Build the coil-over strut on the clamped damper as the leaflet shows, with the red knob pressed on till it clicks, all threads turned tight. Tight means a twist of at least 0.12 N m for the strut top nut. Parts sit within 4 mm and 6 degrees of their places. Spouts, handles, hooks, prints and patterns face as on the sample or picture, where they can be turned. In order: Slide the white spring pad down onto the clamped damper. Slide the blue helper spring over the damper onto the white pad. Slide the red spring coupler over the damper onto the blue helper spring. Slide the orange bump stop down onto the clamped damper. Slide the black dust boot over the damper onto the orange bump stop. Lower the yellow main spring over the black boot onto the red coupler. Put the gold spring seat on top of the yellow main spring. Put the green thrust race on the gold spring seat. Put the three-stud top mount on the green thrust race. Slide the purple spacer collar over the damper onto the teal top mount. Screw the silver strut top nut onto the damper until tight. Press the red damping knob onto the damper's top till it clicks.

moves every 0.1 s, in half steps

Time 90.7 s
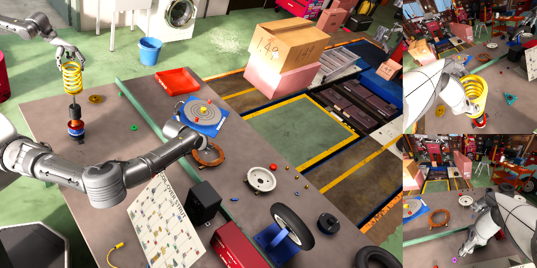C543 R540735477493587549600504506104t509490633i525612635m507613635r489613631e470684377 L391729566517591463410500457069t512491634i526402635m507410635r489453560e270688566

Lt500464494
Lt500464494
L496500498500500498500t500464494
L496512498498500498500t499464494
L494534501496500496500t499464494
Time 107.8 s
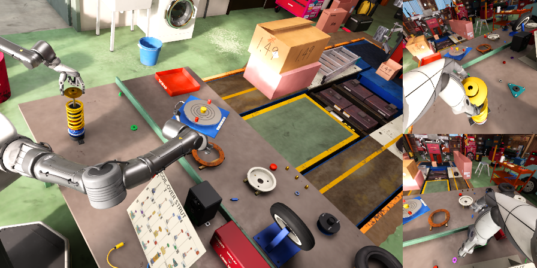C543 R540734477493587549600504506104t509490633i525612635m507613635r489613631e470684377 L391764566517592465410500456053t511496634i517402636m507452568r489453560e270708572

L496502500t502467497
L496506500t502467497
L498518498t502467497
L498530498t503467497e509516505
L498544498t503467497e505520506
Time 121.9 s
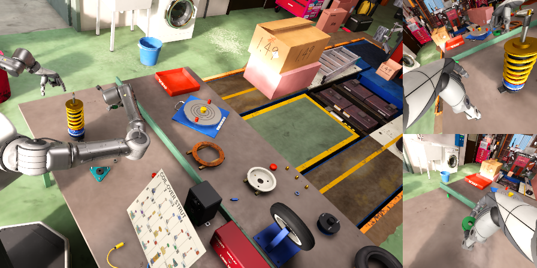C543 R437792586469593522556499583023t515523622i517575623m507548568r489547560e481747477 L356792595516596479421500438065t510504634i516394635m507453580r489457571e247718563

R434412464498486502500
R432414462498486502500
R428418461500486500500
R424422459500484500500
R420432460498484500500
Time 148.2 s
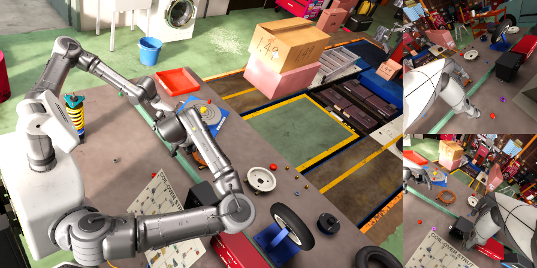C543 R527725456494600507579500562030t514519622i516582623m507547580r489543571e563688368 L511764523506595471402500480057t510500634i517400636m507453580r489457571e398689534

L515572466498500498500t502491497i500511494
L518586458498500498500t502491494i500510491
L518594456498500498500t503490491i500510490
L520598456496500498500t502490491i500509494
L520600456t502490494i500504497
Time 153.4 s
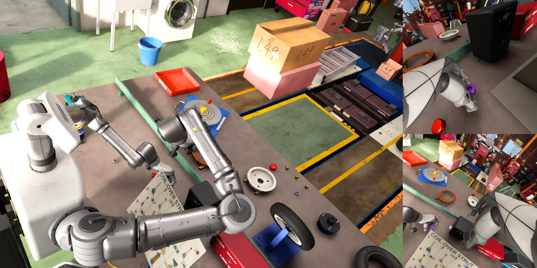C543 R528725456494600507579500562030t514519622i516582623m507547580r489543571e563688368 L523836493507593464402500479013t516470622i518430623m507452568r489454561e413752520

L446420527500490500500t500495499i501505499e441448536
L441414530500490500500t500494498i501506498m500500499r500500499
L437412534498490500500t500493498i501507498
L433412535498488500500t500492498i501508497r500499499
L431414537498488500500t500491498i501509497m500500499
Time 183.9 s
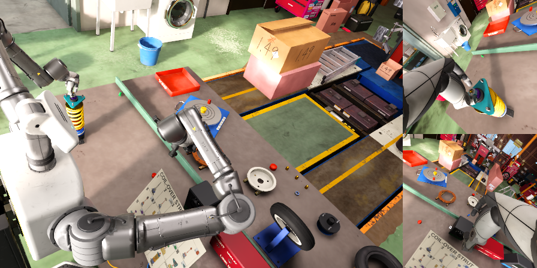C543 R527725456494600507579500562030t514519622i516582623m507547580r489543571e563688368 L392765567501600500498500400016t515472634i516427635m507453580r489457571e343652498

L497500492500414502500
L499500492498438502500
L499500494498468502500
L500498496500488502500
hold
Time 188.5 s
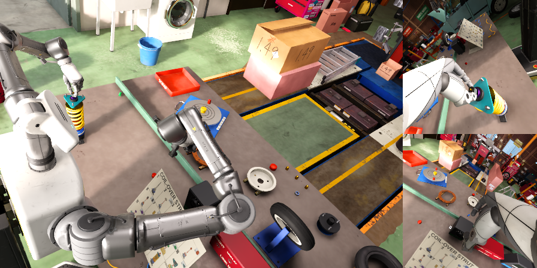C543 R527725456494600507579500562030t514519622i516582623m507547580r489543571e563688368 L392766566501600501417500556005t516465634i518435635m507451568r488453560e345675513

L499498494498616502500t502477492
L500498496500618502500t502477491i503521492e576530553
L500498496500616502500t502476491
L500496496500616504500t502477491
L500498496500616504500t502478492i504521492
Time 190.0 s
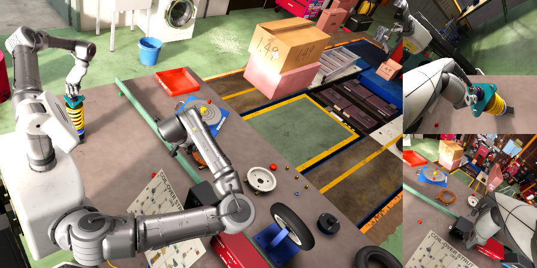C543 R527725456494600507579500562030t514519622i516582623m507547580r489543571e563688368 L392766566499600500516500599016t515472634i516427635m507453571r489456566e363680525

L498498496500388500500r500501506
L498498496500388498500
L498496496502388498500m499500502r500500503
L500496496502388498500m499500502
L500496496502386498500m500500502
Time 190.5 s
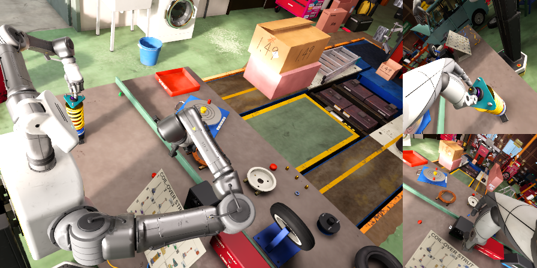C543 R527725456494600507579500562030t514519622i516582623m507547580r489543571e563688368 L392766566499600500427499568015t515472634i516427635m507453577r489456571e350678517

L500496496502386498500m500500502
L498496496502388498500m500500503
L500496496502388498500e441468433
L500496498504388498500
L500496498504388498500
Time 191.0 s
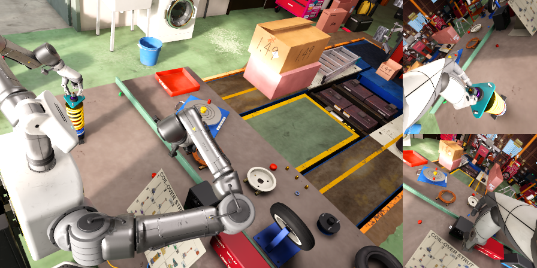C543 R527725456494600507579500562030t514519622i516582623m507547580r489543571e563688368 L392766567499600499401499486015t515472634i516427635m507453580r489456571e335669501

L498496496502394498500
L499496494502410498500
L500496496502424500500
L502496498502430500500
L502496498502430500500
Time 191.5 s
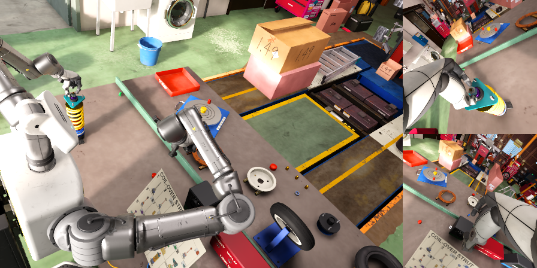C543 R527725456494600507579500562030t514519622i516582623m507547580r489543571e563688368 L392766567500600499445500417015t515472634i516427635m507453580r489456571e335659495

L502496496502430500500
L500498496502428502500
L500498496502414502500
L498500496500404500500
L497500492500416502500
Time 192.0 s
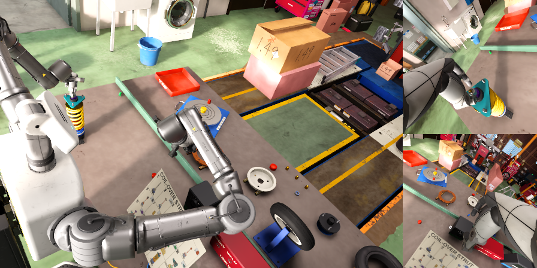C543 R527725456494600507579500562030t514519622i516582623m507547580r489543571e563688368 L392766567501600500508500400015t515472634i516427635m507453580r489456571e345653500

L497500492500440502500
L499500494500468502500
L500498496500488502500
hold
hold
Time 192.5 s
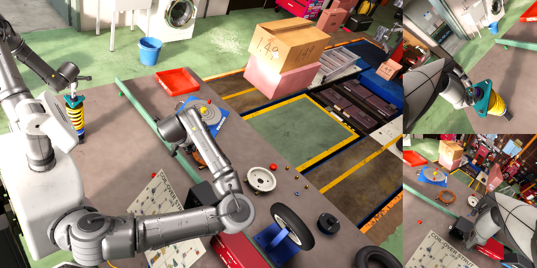C543 R527725456494600507579500562030t514519622i516582623m507547580r489543571e563688368 L391766567500600500536500407015t515472634i516427635m507453580r489456571e345656503

L502496496500484500500t500499500i500502500
L502496496500472500500t501496500i500505500
L500498496500482500500i500505500
L500498498500508500500t500496500i500505500
L500498500502552500500t500497500i500504500
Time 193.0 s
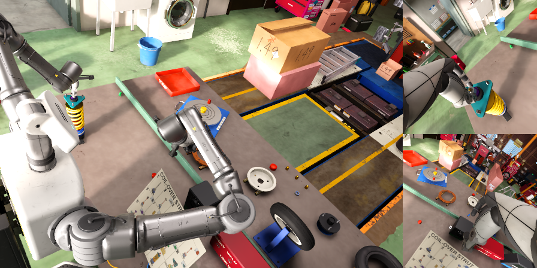C543 R527725456494600507579500562030t514519622i516582623m507547580r489543571e563688368 L392766567500600500540500409008t516467634i517433636m507453580r489456571e345658504

L500496498502592500500t500497501
L500494496502612500500t500499500i500502499
L497496494500612500500t501490497i502510496m500500498r500500499
L493498495498596500500t502481493i503518493m500500496r500500497
L491500495498578500500t502477492i503519493
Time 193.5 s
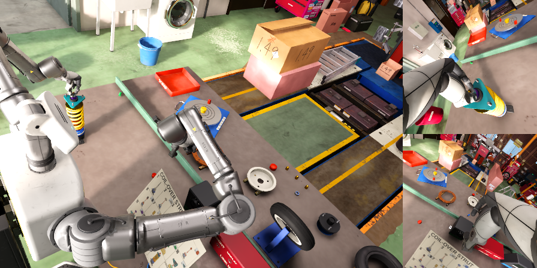C543 R527725456494600507579500562030t514519622i516582623m507547580r489543571e563688368 L393766566500600500455500411005t516466634i517437634m507453578r489456569e340654497

L492500497498568500500t502478492i503519492m500500496r500500497
L492500497500574500500t502478492i504520492m500500497r500500497
L492500499500592500500t502478492m500500497r500500497e475558511
L494500501500610500500t502479493m500500497r500500497
L496500500498616500500t502480493m500500497r500499497
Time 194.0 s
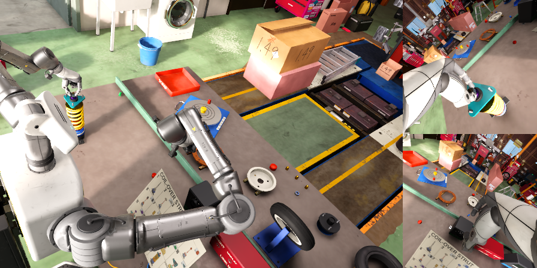C543 R527725456494600507579500562030t514519622i516582623m507547580r489543571e563688368 L392766566500600501409500460003t516464633i521438634m507453574r489456565e332667497

L498500500500616500500t502480493m500500497r500499497
L498500502500616500500t502480493m500500497r500499497
L500500502500616500500t502480493m500500497
L500500502498616502500t503480493m500499498r500499498
L502500500498616502500
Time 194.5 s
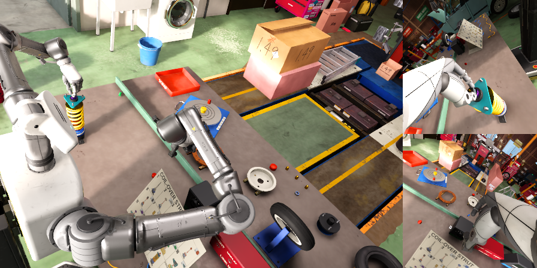C543 R527725456494600507579500562030t514519622i516582623m507547580r489543571e563688368 L391766566501600500424500565003t516464633i521438634m507452569r489455561e345675513

L502500500500618502500
L504498500500618502500e575526551
L504498498500616502500
L506498497500616502500
L506498497498616502500
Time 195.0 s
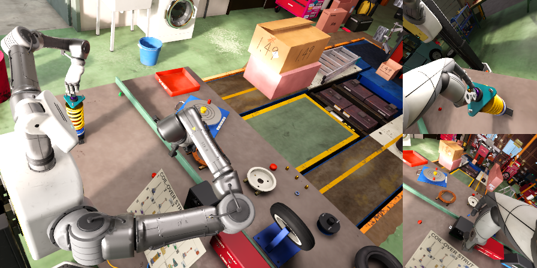C543 R527725456494600507579500562030t514519622i516582623m507547580r489543571e563688368 L391766566501600501515499599003t516465634i521439634m507452569r489454560e360681523

L506498495498608502500t502488497i499511496m500500499
L508498495500582502500t500499500i500501500m500500499
L507498493500554502500t500501500i500499500m500500501
Lm500500501
L505498493500504500500t500500499i500500499
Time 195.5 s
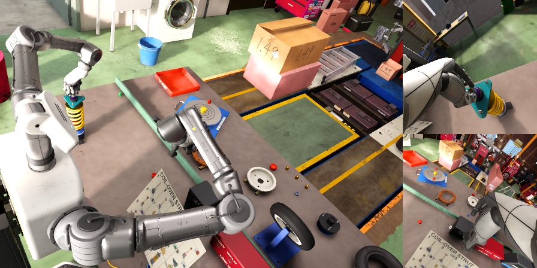C543 R527725456494600507579500562030t514519622i516582623m507547580r489543571e563688368 L391766566500600500562500578008t515468634i521436635m507452569r489454560e363679525

L502498496500494500500i500500499
L502498496500472500500t500502499i501498499
L502498496500432500500t500503500i499495500m500501505r500501505
L500498496500402500500t499504501i496493501m500500506r500503507e494512501
L498498498500390500500t500502501i495494501m500500507r500502508
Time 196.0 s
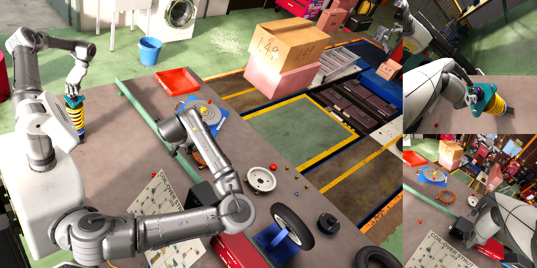C543 R528725456494600507579500562030t514519622i516582623m507547580r489543571e563688368 L392766566499600500516500599015t515472634i519429635m507453574r489457566e362681525

L498496498502388498500i496497501m500500506r500501506
L498496496502388498500m500501505
L498496496502388498500m500500502r500500502
L500496496500388498500m500500502
L500496496502388498500r500500501
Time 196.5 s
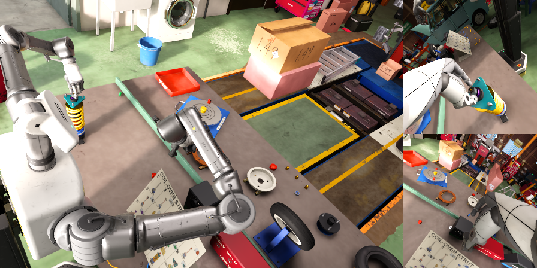C543 R527725456494600507579500562030t514519622i516582623m507547580r489543571e563688368 L392766566499600500427500568016t515472634i516427636m507453579r489457571e350678517

L500496496502388498500
L498496496502386498500e435466434
L498496496502386498500
L500496496502388498500
L498496496502388498500
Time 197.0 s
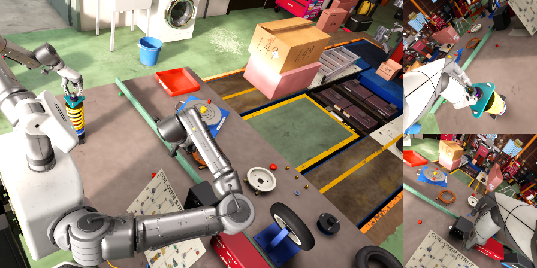C543 R527725456494600507579500562030t514519622i516582623m507547580r489543571e563688368 L392766566499600499401499486016t515472634i516427636m507453580r489457571e335669501

L500496496504394500500
L500496496504410500500
L502496496502424500500
L502496498502430498500
L502496498502428500500
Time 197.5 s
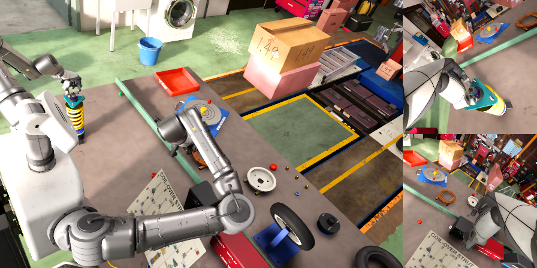C543 R527725456494600507579500562030t514519622i516582623m507547580r489543571e563688368 L392766567501600499446500416016t515472634i516427636m507453580r489457571e335659495

L500496498502426500500e542464516
L500498496502420500500
L500498496502406500500
L497500492500404502500
L497500492498420504500
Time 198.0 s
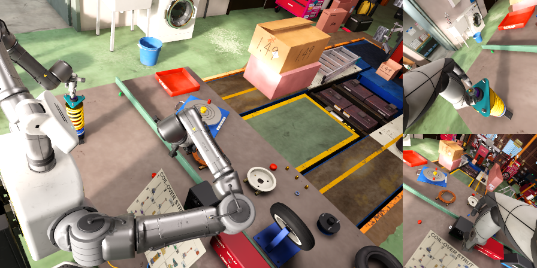C543 R527725456494600507579500562030t514519622i516582623m507547580r489543571e563688368 L392766567501600500519500402016t515472634i516427636m507453580r489457571e343655500

L499500492500448504500
L499498494500474502500
hold
hold
hold
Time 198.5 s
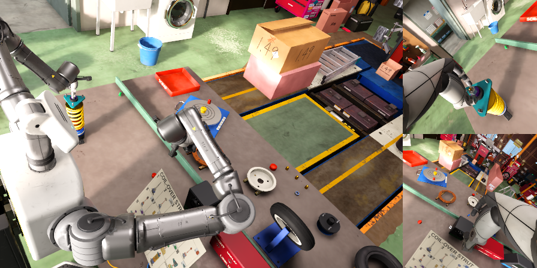C543 R527725456494600507579500562030t514519622i516582623m507547580r489543571e563688368 L391766566500600500536500407016t515472634i516427636m507453580r489457571e344658503

hold
hold
L500498500
hold
L500496498
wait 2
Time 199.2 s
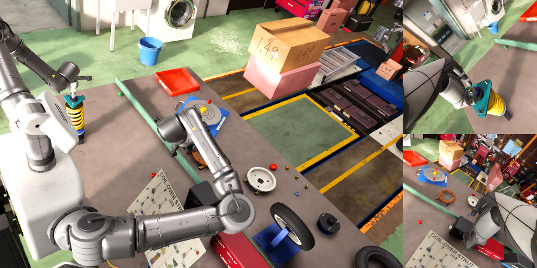C543 R527725456494600507579500562030t514519622i516582623m507547580r489543571e563688368 L392766567500600500536500407016t515472634i516427636m507453580r489457571e344658503

L500498496500486500500
L500500496500470500500
L500500496500460500500
L500500496500456502500
L500498496500456502500
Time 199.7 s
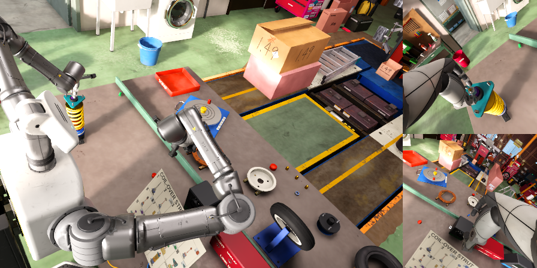C543 R527725456494600507579500562030t514519622i516582623m507547580r489543571e563688368 L392766567500600500558500419016t515472634i516427636m507453580r489457571e344663507

L500498496500460500500
L500496496502474500500
L500498496
hold
Lt500498500i500504500
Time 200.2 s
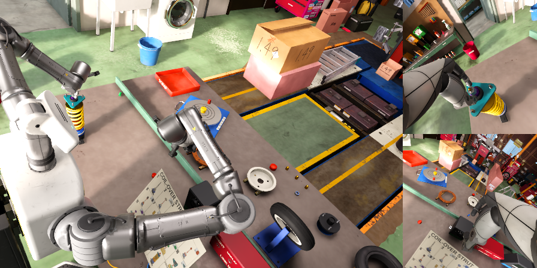C543 R527725456494600507579500562030t514519622i516582623m507547580r489543571e563688368 L392766566500600500573500431016t515472634i516427636m507453580r489457571e345667510

Lt501495500i500507500
hold
Lt501496500i501505499
Lt501496500
Lt500496499i501507498
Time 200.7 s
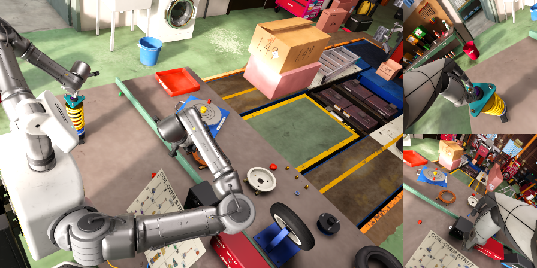C543 R527725456494600507579500562030t514519622i516582623m507547580r489543571e563688368 L391766566500600500573500431007t516466634i517434635m507453580r489457571e345667510

Lt501488496i502515495m500500497r500499497
Lt502480492i504523491r500500497
Lt502478492i504524491m500500496r500500497
L500496496500506500500t502478492m500500497r500500497
L502496498500518500500t502479493m500500497r500500497
L500496498500552500500t502478492m500500497r500500497
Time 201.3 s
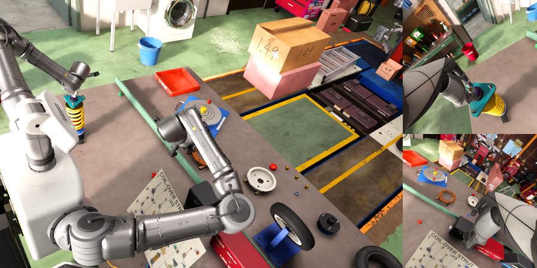C543 R527725456494600507579500562030t514519622i516582623m507547580r489543571e563688368 L391767567500600500569500428005t516465634i517436635m507453575r489456566e345666509

L500496498500588500500t502479492i504522491m500500497r500499497
L502496498500608500500t502480493i504519492m500500497r500499497
L502496498500614498500t501482494i503518493m500500497r500499497
L504494498500614498500t502483494i503517493m500500497r500499497
L504494496500610498500t502482495i502516494m500500497
